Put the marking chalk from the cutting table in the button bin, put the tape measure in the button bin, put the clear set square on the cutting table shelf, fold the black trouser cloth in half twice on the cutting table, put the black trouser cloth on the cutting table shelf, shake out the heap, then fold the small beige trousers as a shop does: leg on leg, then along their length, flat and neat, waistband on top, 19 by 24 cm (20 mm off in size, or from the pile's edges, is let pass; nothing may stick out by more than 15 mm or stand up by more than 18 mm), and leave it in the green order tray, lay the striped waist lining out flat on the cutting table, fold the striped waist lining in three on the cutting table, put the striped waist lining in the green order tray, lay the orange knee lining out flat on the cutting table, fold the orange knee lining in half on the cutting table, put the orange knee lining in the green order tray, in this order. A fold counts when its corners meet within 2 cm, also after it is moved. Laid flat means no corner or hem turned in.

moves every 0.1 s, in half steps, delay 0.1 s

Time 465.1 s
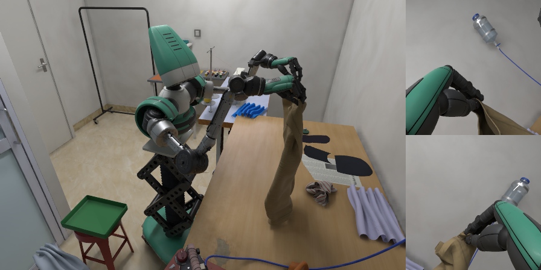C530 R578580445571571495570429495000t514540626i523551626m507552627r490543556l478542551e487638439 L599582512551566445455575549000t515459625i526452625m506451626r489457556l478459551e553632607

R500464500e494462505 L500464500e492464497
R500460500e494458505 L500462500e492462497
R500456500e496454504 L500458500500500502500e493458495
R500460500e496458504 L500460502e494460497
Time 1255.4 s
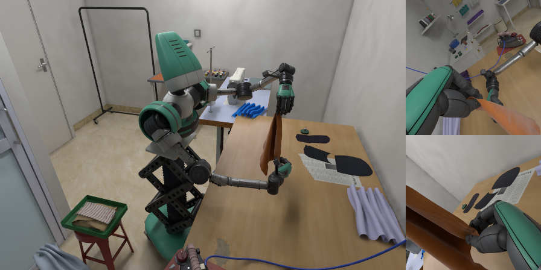C530 R592690511484514598599500516000t515542625i521557626m504552625r487550622l472554609e494680476 L589627524495598480524521595000t515457624i524450626m504452626r487453622l472451610e560634610

Ri500492499m500495499r500499500
Rt500511497m500496498
Rt502522492i499488495m500494496l500499500
Rt503533486i498484493m501491495
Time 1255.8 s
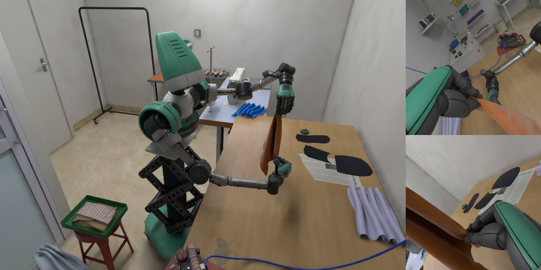C530 R592690511484514598599500516000t515540626i522553626m504550627r487547621l473550609e494680476 L589627524495598480524521595000t515457624i524450626m504452626r487453622l472451610e560634610

Rt503536484i498482492m501490495
R502500500m501491495
hold
R502498502
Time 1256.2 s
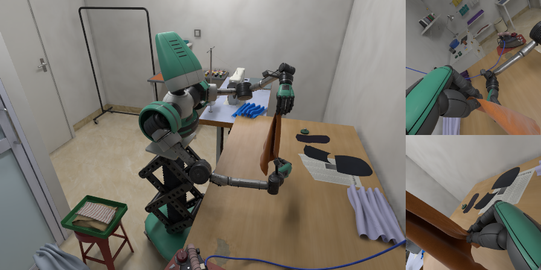C530 R592690511484514598599500516000t513543625i519552626m504549626r487547621l473549609e494680476 L589627524495598480524521595000t515457624i524450626m504452626r487453622l472451610e560634610

hold
hold
R500500500
R502500500
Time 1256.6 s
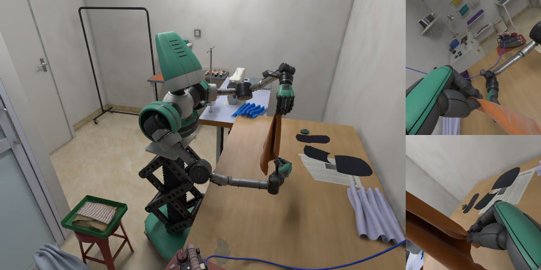C530 R593690512484514598599500516000t513543625i518552626m504549626r487547621l473549609e494680476 L589627524495598480524521595000t515457624i524450626m504452626r487453622l472451610e560634610

hold
hold
R500498500
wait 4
R500500500
hold
hold
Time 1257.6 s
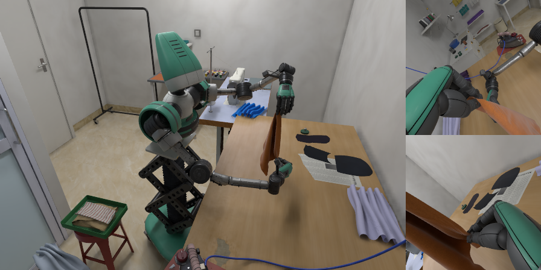C530 R593690512484514598599500516000t513543625i518552626m504549626r487547621l473549609e495680476 L589627524495598480524521595000t515457624i524450626m504452626r487453622l472451610e560634610

R495494494494502499500 L498498504498498500500
R489486487488504497500 L495498513496496500500
R482480480482508498500 L492496521494496501500
R475474476476510497500 L491496525492494501500
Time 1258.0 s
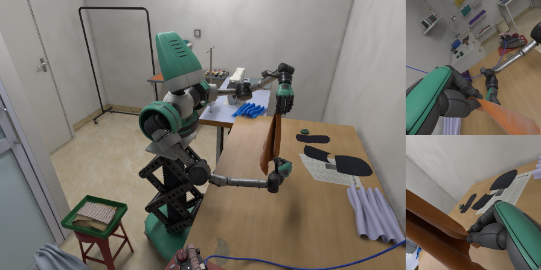C530 R592689510486519597599500515000t513543625i518552626m504549626r487547621l473549609e493681474 L589627525495597478522522595000t515457624i524450626m504452626r487453622l472451610e560635612

R473472477472510497500 L489496527492494501500
R473472475472508497500 L489498527490494501500
R475472474474508497500 L491502525490494501500
R475472476473508495500 L492504523492494501500
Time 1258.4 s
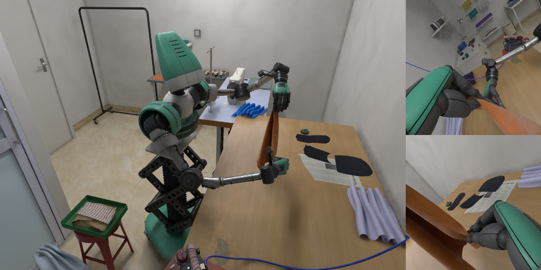C530 R587684504494540592600500507000t513543625i518552626m504549626r487547621l473549609e484683466 L587627531496596471518529594000t515457624i524450626m504452626r487453622l472451610e559639619

R473472477473508495500 L490508521492494501500
R473472477474508497500 L488508519492494501500
R475472476474510497500 L488510519492494501500
R475472476472510497500 L490510521492494501500
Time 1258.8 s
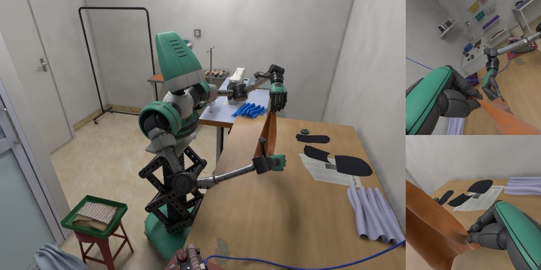C530 R582680499500555584600498501000t513543625i518552626m504549625r487547621l473549609e477681458 L585628534497594466514534593000t515457624i524450626m504452625r487453622l472451610e556643627

R473474477472508497500 L492514517490494501500
R475474476472508497500 L489516513490494501500
R475474476471508495500 L489520511492494501500
R475472476473508495500 L489520511492494501500e478512539
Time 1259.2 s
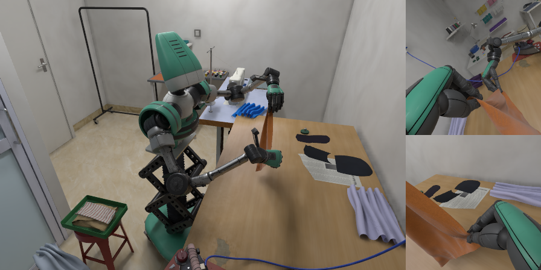C530 R577674493508573568600495494000t513543625i518552626m504549625r487547621l473549609e472677451 L583632538498591459509541591000t515457624i524450626m504452625r487453622l472451610e552647634

R473472477474510497500 L489520509492494501500
R475474476472510497500e483472472 L487522509492492501500
R476474478472508497500 L486524505490494501500
R476476478474508497500 L486526501490494501500
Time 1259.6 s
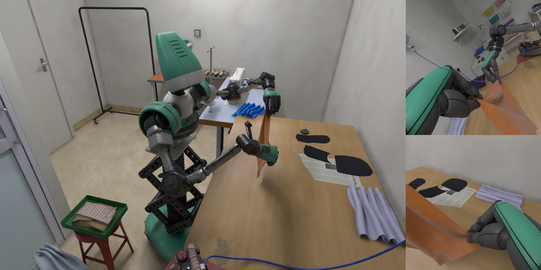C530 R572669487515585551599490488000t513543625i518552626m504549625r487547621l473549609e468672445 L580636540500588453504547588000t515457624i524450626m504452625r487453622l472451610e548650642

R476476478474510497500 L488528499492494501500
R475476476472510497500 L488528499492494501500
R475476476472508497500 L486528497490494501500
R475476476472508497500 L485528496490494501500
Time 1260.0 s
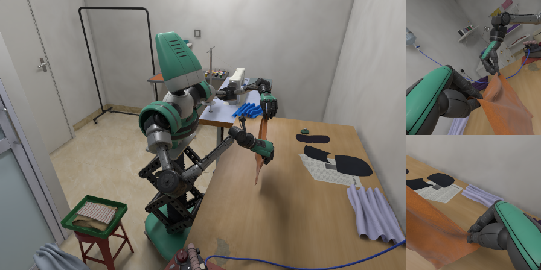C530 R567664482520593532598485484000t513542625i518552626m504549625r487547621l473549609e466667441 L578642539501585447500553585000t515457624i524450626m504452626r487453622l472451610e543653648

R475476476472510497500 L485530492492492501500
R476476478472510497500 L485532488492492501500
R476476478474508497500 L485534488492494501500
R476478478474508497500 L487532487492494501500
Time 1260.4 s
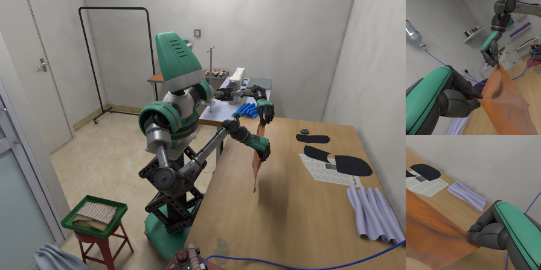C530 R562660477523596513596479481000t513543625i518552626m504549625r487547621l473549609e464662438 L575648537503582443496558582000t515457624i524450626m504451626r487453622l472451610e538655652

R480482480477508496500 L489528489494494499500
R486488485484506498500 L491520493496496498500
R493494491 L496510498498498500500
hold
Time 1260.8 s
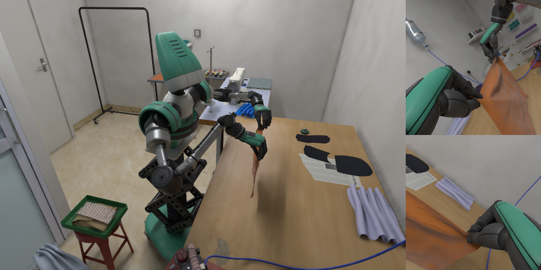C530 R558656473526597495594474480000t513542625i518552626m504549625r487547621l473549609e462659436 L572654534505579438494562578000t515457624i524450626m504449627r487453622l472451610e535657654

hold
hold
R500498498
hold
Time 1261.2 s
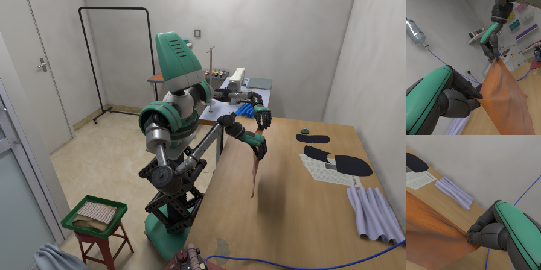C530 R558656472526597495594474480000t513542625i518552626m504549625r487547621l473549609e462658436 L572654534505578438493562578000t515457624i524450626m504449627r487453622l472451610e535658654

hold
hold
hold
hold
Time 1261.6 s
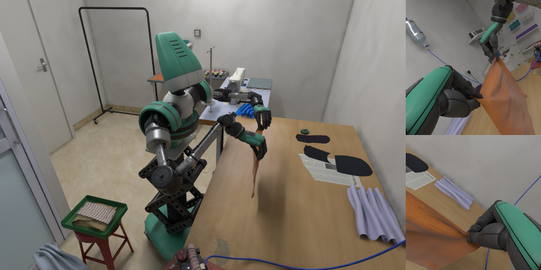C530 R558656472526597495594474480000t513542625i518552626m504549625r487547621l473549609e462658436 L572654534505578438493562578000t515457624i524450626m504449627r487453622l472451610e535658654

hold
hold
hold
hold
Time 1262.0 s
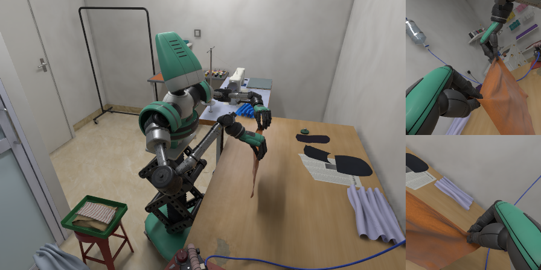C530 R558656472526597495594474480000t513542625i518552626m504549625r487547621l473549609e462658436 L572654534505578438493562578000t515457624i524450626m504449627r487453622l472451610e535658654

hold
hold
hold
hold
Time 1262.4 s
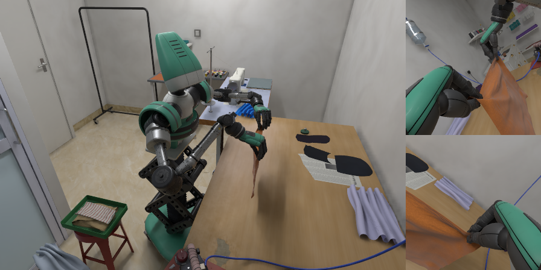C530 R558656472526597495594474480000t513542625i518552626m504549625r487547621l473549609e462658436 L572654534505578438493562578000t515457624i524450626m504449627r487453622l472451610e535658654

R496514498498500502500 L498512502
R490530501500500504500 L492526505
R484546502501500506500 L485542506
R482558502501500506500 L483552506
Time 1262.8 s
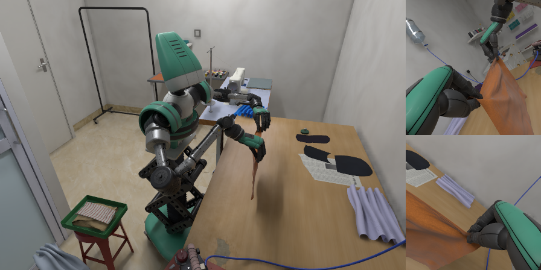C530 R556660473524597495595476480000t513542625i518552626m504549625r487547621l473549609e461659436 L571658534505578438493562578000t514457624i524450626m504449627r487453622l472451610e534658655

R494562499501500506500 L492558505
R512558497503500508500 L510556501e494512499
R531554493503500508500 L532552497504500500500e504520485
R547550489503500506500 L548550493
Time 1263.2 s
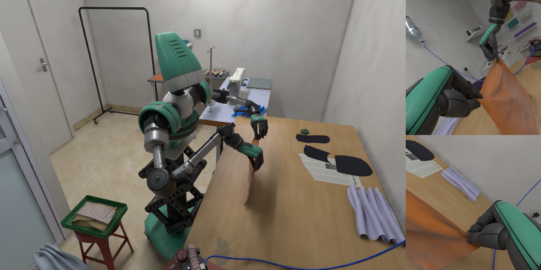C530 R555671473520598496596480480000t513542625i518552626m504549625r487547621l473549609e457662436 L569668534505578438493562578000t514457624i524450626m504449627r487453622l472451610e531660657

R553548486501500506500 L555548490504500502500
R555546488500500504500 L555544490506498501500
R555544488500500502500 L555542492506498499500
R555544488500500502500 L555544492
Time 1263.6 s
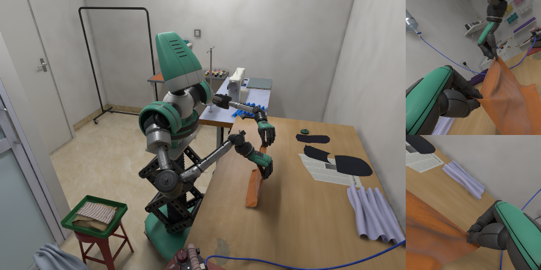C530 R567682471515599497597484479000t513543625i518552626m504549625r487547621l473549609e463666440 L581680532505580441493560580000t514457624i524450626m504449627r487453622l472451610e533667650

R555544486500500504500 L553546490506500499500
R555546486502500504500 L553546490
R553548488502500504500 L553546492506500499500
R551552489501500506500 L552548493508500501500
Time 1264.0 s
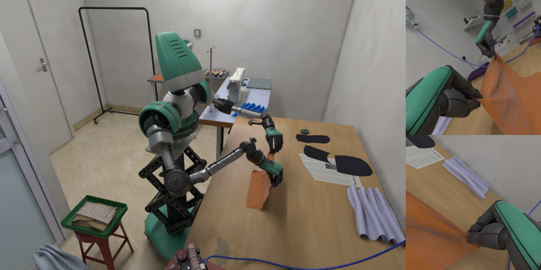C530 R578691468512599498597487479000t513543625i518552626m504549625r487547621l473549609e471669444 L592689530505582443493558581000t515457624i524450626m504449627r487453622l472451610e536673641

R549550489501500506500 L552548493508500499500
R549550489500500504500 L549550491508500499500
R551550487500500504500 L549550491508498499500
R551550487501500506500 L549548491508498499500
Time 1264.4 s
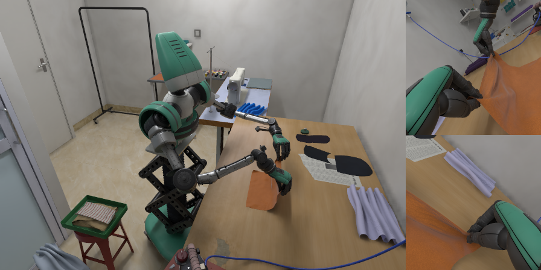C530 R588702466508600498598492480000t513543625i518552626m504549625r487547621l473549609e478671450 L603700527504584447493554584000t515457624i524450626m504449627r487453622l472451610e540676631

R549552489503500506500 L550550493508500501500
R549552489503500506500 L552550493508500501500
R551552489501500506500 L552548493510500499500
R551550489501500506500 L552548493510500499500
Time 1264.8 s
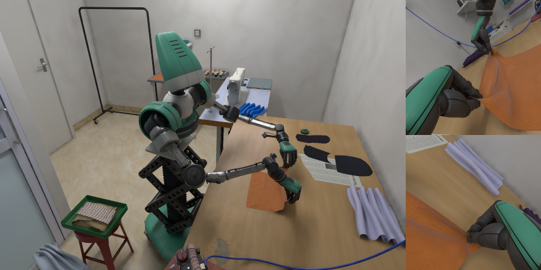C530 R599712464503600500598497480000t513543625i518552626m504549625r487547621l473549609e488671457 L613710525504587450492550586000t515457624i524450626m504449627r487453622l472451610e544677619

R549552489500500504500 L550548493510500499500
R545552489500500502500 L548548493510500499500
R537542490 L540540494508500499500
R527530493 L528528495508498499500
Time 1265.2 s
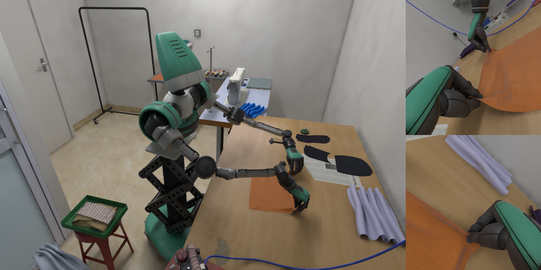C530 R608722462500600500598500480000t513543625i518552626m504549625r487547621l473549609e499667467 L622719523504589455492545589000t515457624i524450626m504449627r487453622l472451610e549672603

R514518495 L514514499
hold
hold
hold
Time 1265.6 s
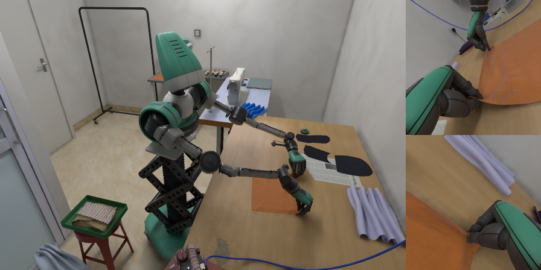C530 R612726461500600500598500480000t513543625i518552626m504549625r487547621l473549609e504664472 L625723522504590457492543590000t515457624i524450626m504449627r487453622l472451610e551667594

R500502498500502500500t506534485i502484493 L501500506t504473487i495518492
R502502498t504522491i502490496m501499498r500506501l499505500 Lt503484492i497509496m500503496r500494501l499494501
R504500498t503498498i503504499m500512500r499516501l498515501 L501498508t501505499i498494500m500488500r500487501l498485501
R504500498t503486500i503515500m500519500r499519500l500522500 L501496508t501520500i499481500m500482498r500475502l500479500
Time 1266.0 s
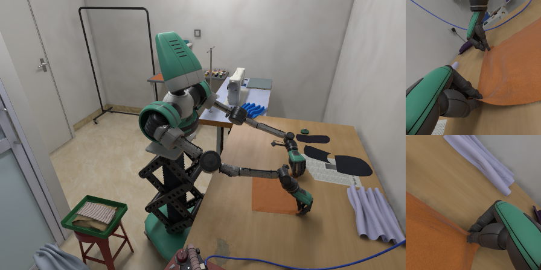C530 R612726461500600500598500479000t513543625i518553626m504551625r487550622l472551609e504664473 L625723523504590457492543590000t514457624i523450626m504448626r487450622l471448610e551668595

R504500498t501479499i502517500r501514500 L501498508t502522500i499482499r500482500
R504500500t500480499i501516499m500512500r501509499l501509499 L498498504t501519500i498481497m500488499r501491499l501492499
R504500502t500490499i501507499m500505500r501506500l501504499 L498496502t500507500i499491499m500495500r500496498l501494499
R504500502t500497500i500501500 L498496502
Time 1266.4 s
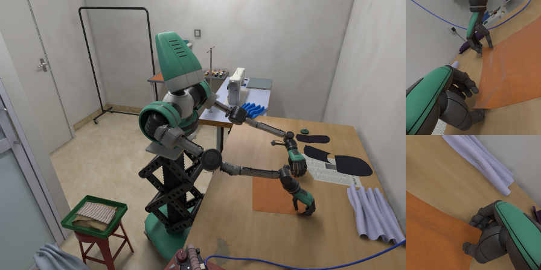C530 R613726460500600500598500479031t515524624i521570625m504569625r488568622l472571609e506663474 L625723524504591458492542590034t515479624i521430625m504430625r488430622l472430610e551668597

R504500502r500502500 L500498504
R506500499t500501500 L501498506
R506500499t500501500i500499500
L498498504
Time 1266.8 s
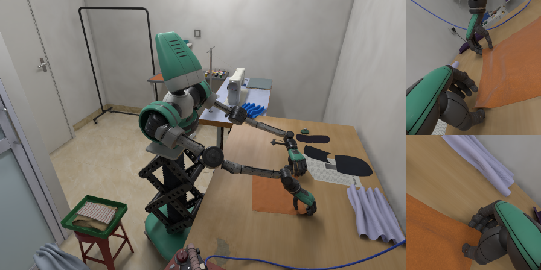C530 R614726460500600500598500479032t515523624i521570626m504570625r488571622l473572609e508661476 L626723525504591458492542590035t515478624i521428625m504429625r487428622l472426609e551669598

R504500500 L498500504
L498498504
hold
R500500498
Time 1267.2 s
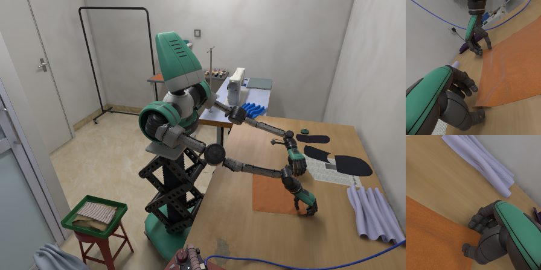C530 R615726460500600500598500479031t515524624i521570626m504570625r488571622l473572609e510659479 L625723526504591458492542590035t515478624i521428625m504429625r487428622l472426609e550669599

hold
hold
hold
R498480500 L496480504500498500500
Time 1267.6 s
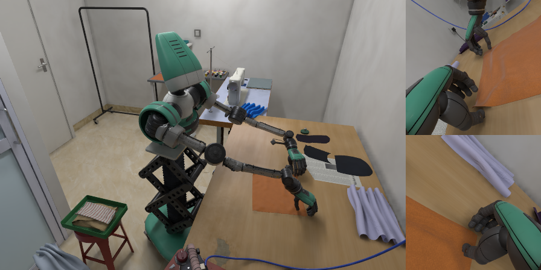C530 R615726460500600500598500479031t515524624i521570626m504570625r488571622l473572609e510658479 L625723526504591458492542590035t515478624i521428625m504429625r487428622l472426609e550669599

R494460501500500496500 L493460507502492500500e493514563
R480442502499498494500 L481444512504486502500e490512592
R467434508500494496500e448526427 L465438510508480503500e486504598
R449434509500488498500e444518427 L450440507513476505500e486490596
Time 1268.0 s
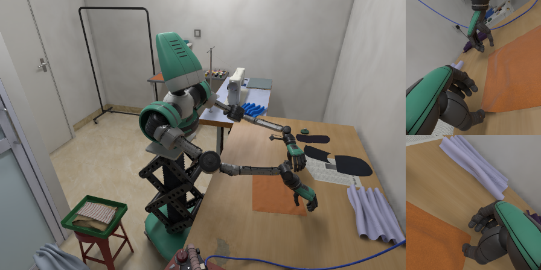C530 R613719461503600500598497479031t515524624i521570626m504570625r488571622l473572609e504663471 L624716527506591460487540590035t515478624i521428625m504429625r487428622l472426609e549671610

R437438511500484500500e439514434 L438444503513474505500
R429444512500484500500e439512440 L432450501515472506500
R431444513500484500500 L432450499515470506500
R429448514502482502500 L434454499515470508500
